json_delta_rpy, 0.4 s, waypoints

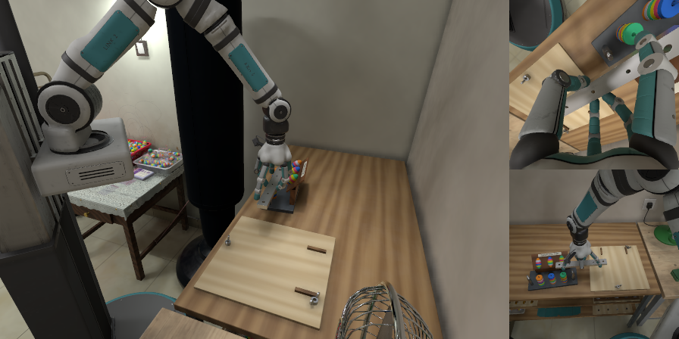R 574 -104 134, 0 -1 -100, 73 -68 1, 29, tips 0 -24 146, 89 -29 145, 12 18 145, -12 18 145, -90 -29 145. Camera 169 -810 612, 38 80 -46, 90 -43 1

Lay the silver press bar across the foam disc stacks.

{"arm": {"position": {"x": 67.3, "y": 101.6, "z": -3.5}, "rotation": {"roll": 0.6, "pitch": 0.0, "yaw": 2.3}, "grip": 0.09, "thumb": {"thumb_x": 0.0, "thumb_y": 20.5, "thumb_z": -11.1}, "index": {"index_x": 0.7, "index_y": -0.1, "index_z": 0.1}, "middle": {"middle_x": -3.0, "middle_y": -17.0, "middle_z": -8.0}, "ring": {"ring_x": 4.0, "ring_y": -16.0, "ring_z": -8.0}, "little": {"little_x": -0.5, "little_y": -0.1, "little_z": -0.2}}}
